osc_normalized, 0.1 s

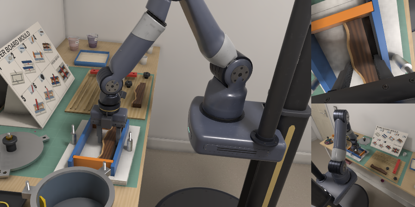R 442 159 841, 1 -1 -100, -100 3 -1, 49. Base. Camera 277 1021 1501, 2 -86 -50, -99 -7 8

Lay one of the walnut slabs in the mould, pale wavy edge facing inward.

[0.003, -0.004, 0.018, 0.000, 0.000, 0.000, -0.08, 0.000, 0.000, 0.000]
